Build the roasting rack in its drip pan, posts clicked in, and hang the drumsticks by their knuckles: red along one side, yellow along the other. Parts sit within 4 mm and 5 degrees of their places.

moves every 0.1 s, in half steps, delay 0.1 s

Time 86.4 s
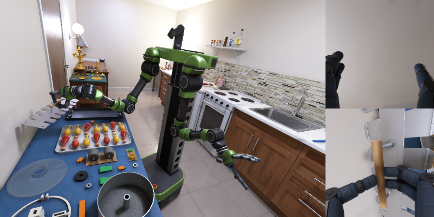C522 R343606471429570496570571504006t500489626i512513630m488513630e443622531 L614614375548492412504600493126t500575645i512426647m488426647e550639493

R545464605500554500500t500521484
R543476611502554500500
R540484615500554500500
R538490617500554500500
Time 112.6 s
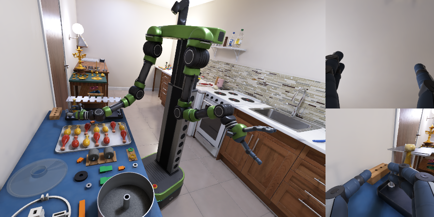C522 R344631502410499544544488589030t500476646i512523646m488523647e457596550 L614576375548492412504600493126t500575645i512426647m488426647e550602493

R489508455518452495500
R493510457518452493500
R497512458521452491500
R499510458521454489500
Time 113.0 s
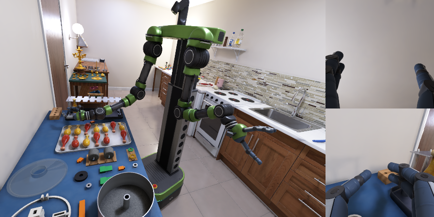C522 R342633494402499519519478596030t500476646i512523646m488523647e459597554 L614576375548492412504600493126t500575645i512426647m488426647e550602493

R503510458523454489500
R505508456523456488500
R509506456525456486500
R511504457527458486500
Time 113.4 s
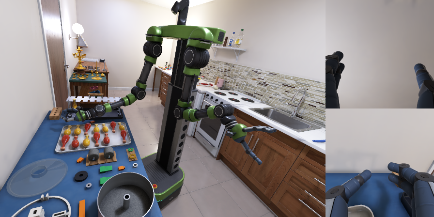C522 R342634486400504494493466594030t500476646i512523646m488523647e460598557 L614576375548492412504600493126t500575645i512426647m488426647e550602493

R515504459529458484500
R517504459529460484500
R519502461531462482500
R521502461531464482500
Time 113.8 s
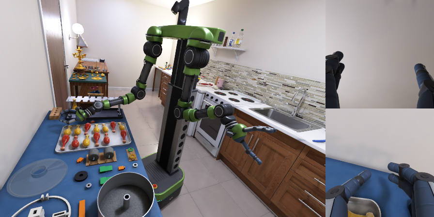C522 R344636478405515473469453583030t500476646i512523646m488523647e459598558 L614576375548492412504600493126t500575645i512426647m488426647e550602493

R522500463533466482500
R524498464533466482500
R526498466535466480500
R528496466535466480500
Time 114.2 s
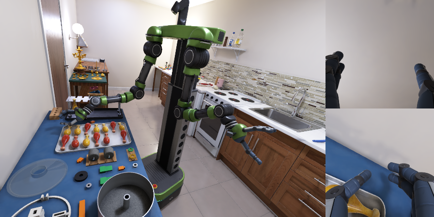C522 R348636472413530460450443566030t500476646i512523646m488523647e457597557 L614576375548492412504600493126t500575645i512426647m488426647e550602493

R530496464535468480500
R532496464535468480500
R534494464535468480500
R538494464535468480500
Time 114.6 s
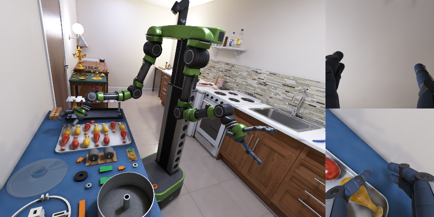C522 R353637466425547453434439543030t500476646i512523646m488523647e452595553 L614576375548492412504600493126t500575645i512426647m488426647e550602493

R540494467537468480500
R542494467537468480500
R544496469537468480500
R546500469537470480500
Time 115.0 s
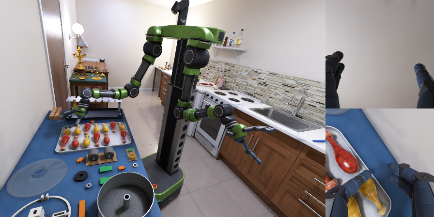C522 R360637460440564453422440518030t500476646i512523646m488523647e446592546 L614576375548492412504600493126t500575645i512426647m488426647e550602493

R548504471537470480500
R550506471537470482500
R552510473537470482500
R554512474537468482500
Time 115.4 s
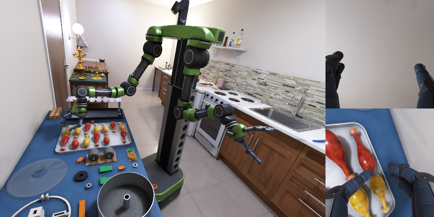C522 R367638455454579459416447493030t500476646i512523646m488523647e441586538 L614576375548492412504600493126t500575645i512426647m488426647e550602493

R554514476535470482500
R553516480533472484500
R547516483529476486500
R539514489525480488500
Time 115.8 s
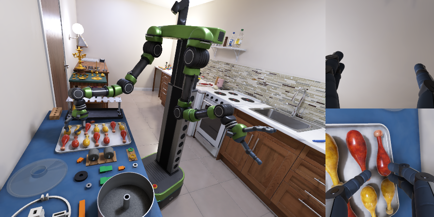C522 R376641451468589469414458470030t500476646i512523646m488523647e437579529 L614576375548492412504600493126t500575645i512426647m488426647e550602493

R528510494517486491500
hold
hold
hold
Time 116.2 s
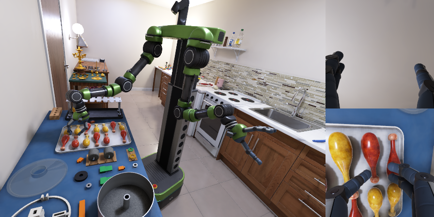C522 R381643450474593475415466460030t500476646i512523646m488523647e436574523 L614576375548492412504600493126t500575645i512426647m488426647e550602493

hold
R504514504t500502500i500498501m500498500
R506532506500502500500t500507498i500496499m500495499
R506548506t500502500i500498500m500498500
R502554504
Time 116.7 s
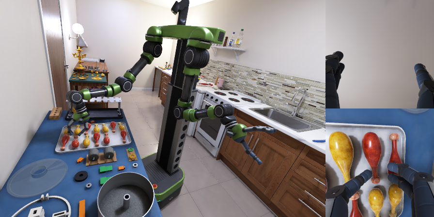C522 R381644450475593475415466460026t500478645i512522647m488521647e436574523 L614576375548492412504600493126t500575645i512426647m488426647e550602493

R498550500500502500500
R494542500m500501500
R496526500
R498512500
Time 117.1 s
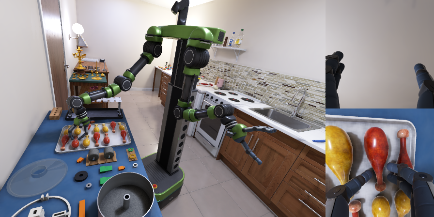C522 R381653450474594476415466460025t500478646i512521646m488520647e434571521 L614576375547492412504600493126t500575645i512426647m488426647e550602493

hold
hold
Rt500499500
hold
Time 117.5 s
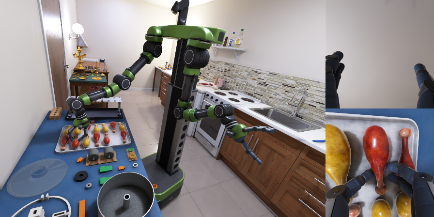C522 R381654450474593476415466461025t500479646i512521646m488521647e433570519 L614576375548492412504600493126t500575645i512426647m488426647e550602493

hold
Rt500504500i500496500m500496500
Rt500505500m500495500
Ri500495500m500495500
Rt500505500i500495500m500495500
Rt500499500i500501500m500495500
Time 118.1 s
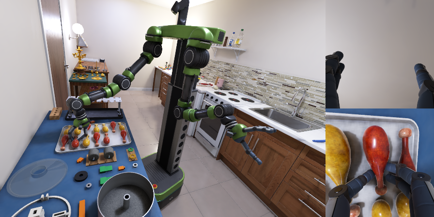C522 R381655450474594476415466461018t500482645i512518647m488517647e433570519 L614576375548492412504600493126t500575645i512426647m488426647e550602493

Rt500499500i500501500m500495500
Rm500495500
Rm500498500
Rt500510496i500493497m500494497
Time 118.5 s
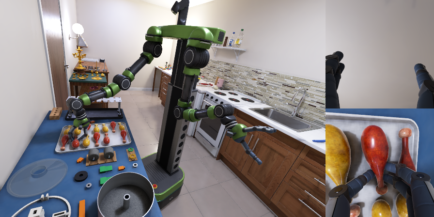C522 R381655450474593476415466461016t500482646i512518647m488512647e433570519 L614576375548492412504600493126t500575645i512426647m488426647e550602493

Rt500518492i500486495m500489494
Rt500518492m500488494
Ri500487495
Rt500515494
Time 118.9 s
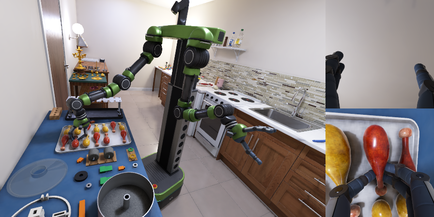C522 R381655450474594476415466461011t500485644i512516646m488510646e433570519 L614576375548492412504600493126t500575645i512426647m488426647e550602493

hold
Rm500488495
hold
Rt500516494i500486495m500487495
R500484504t500516493m500487494
R500458504i500485494m500486494
R489432511502496506500t500517492
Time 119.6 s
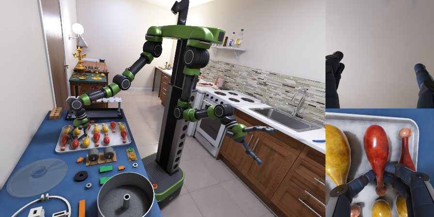C522 R381654450474594476415466461010t500485644i512516646m488510646e433570520 L614576375548492412504600493126t500575645i512426647m488426647e550602493

R470414524507490516500
R449412541510484529500t500519491i500484493m500485493
R432420554514480537500t500520490i500482492m500484492
R422430563515480541500
